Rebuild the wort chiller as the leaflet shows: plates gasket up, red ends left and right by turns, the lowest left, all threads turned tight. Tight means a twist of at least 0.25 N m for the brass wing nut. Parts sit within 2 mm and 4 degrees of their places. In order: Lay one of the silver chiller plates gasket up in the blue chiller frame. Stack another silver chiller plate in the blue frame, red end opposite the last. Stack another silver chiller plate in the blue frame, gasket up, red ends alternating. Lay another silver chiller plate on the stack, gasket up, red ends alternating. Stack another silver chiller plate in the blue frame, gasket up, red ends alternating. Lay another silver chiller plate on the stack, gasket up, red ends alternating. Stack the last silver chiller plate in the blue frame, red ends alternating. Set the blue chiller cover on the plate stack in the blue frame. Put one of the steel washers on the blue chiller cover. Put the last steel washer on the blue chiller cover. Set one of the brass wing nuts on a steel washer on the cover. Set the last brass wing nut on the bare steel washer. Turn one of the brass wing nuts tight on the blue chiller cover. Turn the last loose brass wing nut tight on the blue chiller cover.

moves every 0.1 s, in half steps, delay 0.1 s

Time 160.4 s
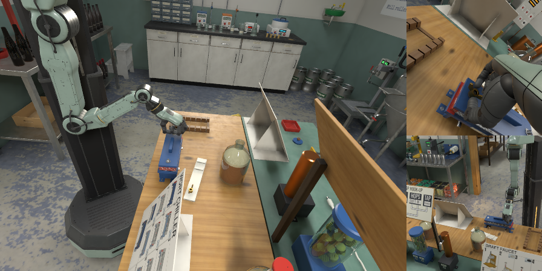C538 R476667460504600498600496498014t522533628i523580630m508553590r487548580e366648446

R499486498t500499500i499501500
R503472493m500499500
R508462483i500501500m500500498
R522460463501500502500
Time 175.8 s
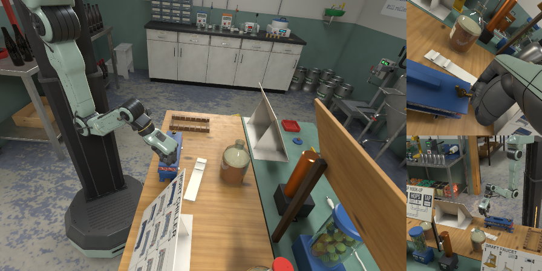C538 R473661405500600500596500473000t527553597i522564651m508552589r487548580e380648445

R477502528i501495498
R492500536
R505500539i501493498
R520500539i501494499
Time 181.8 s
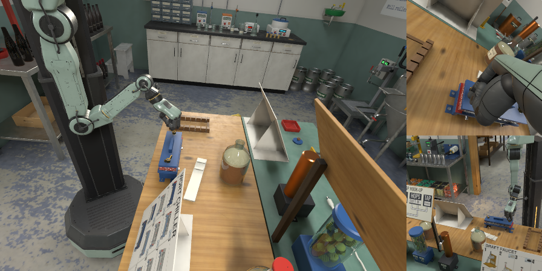C538 R473661465500600500596500472000t527553597i524556648m508552589r487548580e372648447

R538500488
R526500474i499504501
R517500466i499502501
R501500464i499503501
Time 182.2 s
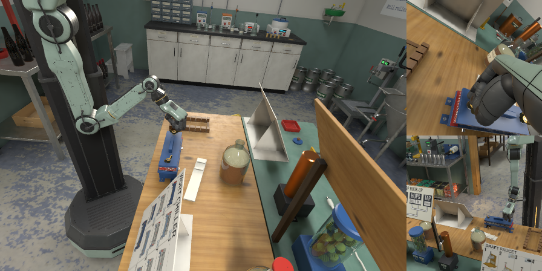C538 R480661462499600500596501473000t527553597i524555648m508552589r487548580e378648448

R488500465
R473502472
R466502483i500501500
R464500499
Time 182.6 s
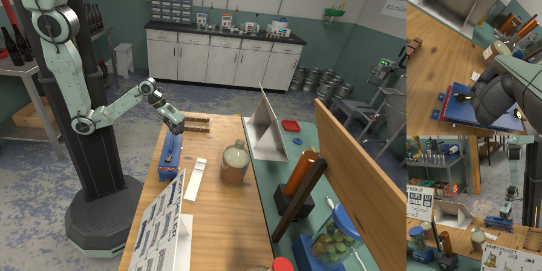C538 R477661455500600500596500473000t527553597i523559649m508552589r487548580e375648448

R465500512i500501500
R473500524i500496499
R484502531i501494498
R497502537
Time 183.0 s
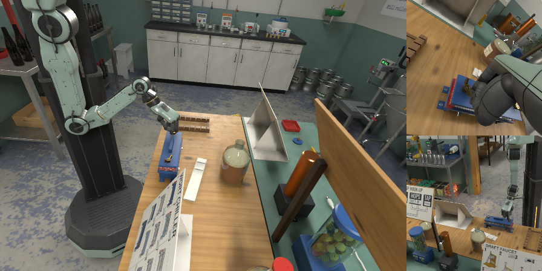C538 R470661458500600500596500472000t527553597i522563651m508552589r487548580e368648446

R512500538i501492497
R526500531
R533502519
R538500504i500499500
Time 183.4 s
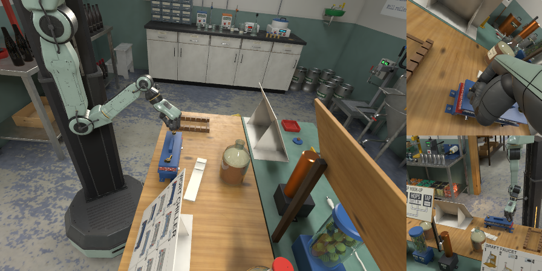C538 R473661465500600500596500472000t527553597i524553647m508552589r487548580e372648447

R536500489i500500501
R527500476i500501500
R517500466i500502500
R503500463
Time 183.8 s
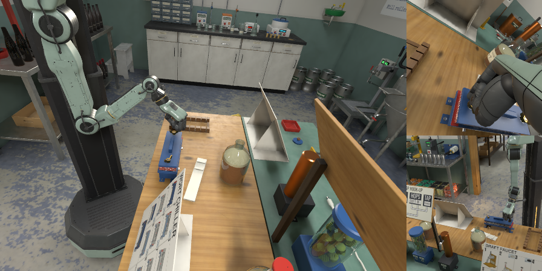C538 R480661461499600500596501473000t527551597i524553647m508552589r487548580e378648448

R489500464
R475500471i499501500
R465500482i499501500
R463502497i499502500
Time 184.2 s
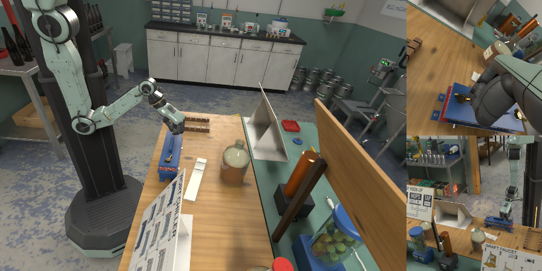C538 R477661455500600500596500473000t527551597i524555648m508552589r487548580e375648448

R464502511i499502500
R470500523i499502500
R481500531i499503500
R496500535
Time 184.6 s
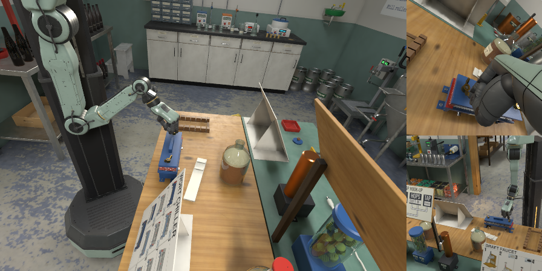C538 R470661458500600500596500472000t527552597i523557649m508552589r487548580e368648446

R511500536i499503501
R523500530i499504501
R533502519i499503501
R538502504
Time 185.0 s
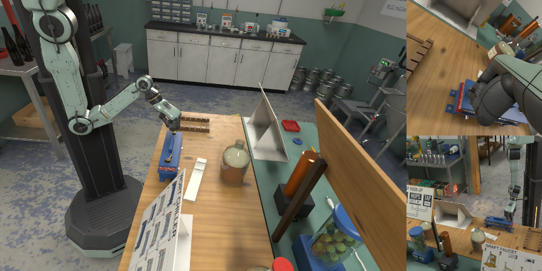C538 R473661465500600500596500473000t527552597i523557649m508552589r487548580e372648446

R536500489
R527500476i499504501
R518500468
R504500465
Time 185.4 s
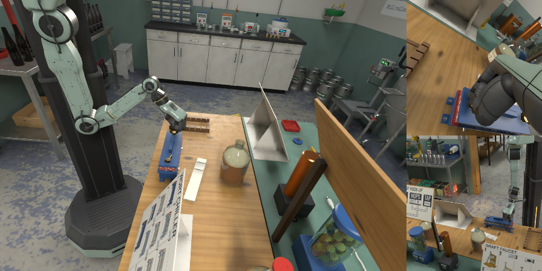C538 R480662462499600500596501473000t527552597i523557649m508552589r487548580e378648448

R490500466i499504501
R478500472i499505501
R468500480
R469500491i499504501
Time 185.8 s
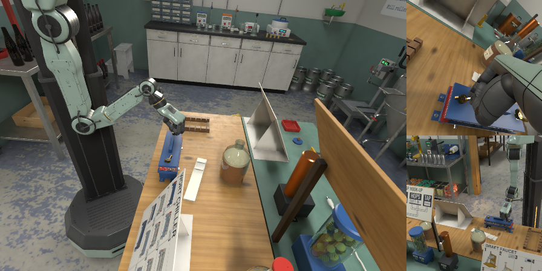C538 R477661456500600500596500473000t527552597i523559649m508552589r487548580e375648448

R472500501
R475502506
R476502508i500499500
R481502507i500497499
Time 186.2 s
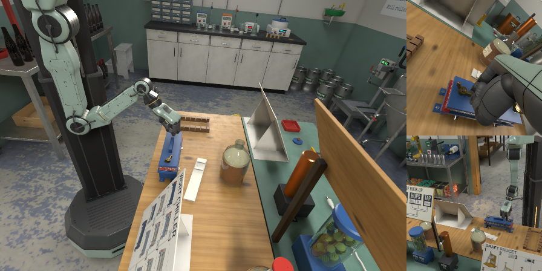C538 R473661456501600500596499473000t527553597i522565651m508552589r487548580e370648447

Ri500496499
Ri501493498
Ri501492498
R494504501i501490497
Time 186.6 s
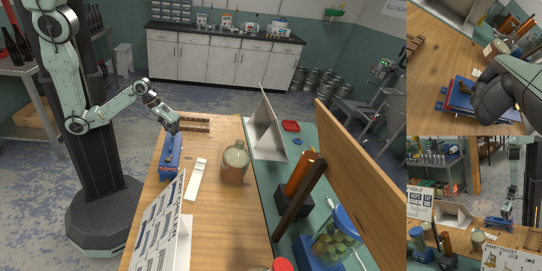C538 R472661456501600500596499472000t527553597i521568652m508552589r487548580e368648446

R499504498i501490497
R503502498i502488497
R510494496i502486495
R515484493500500500500i502487495
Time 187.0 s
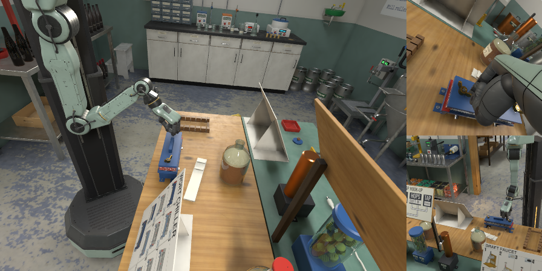C538 R474661455500600500596500472000t527553597i523560650m508552589r487548580e371648447

R514472496500500496500i502489496
R511466498500500488500
R508470497499500479500i500500501
R508474497499500472500i499505502
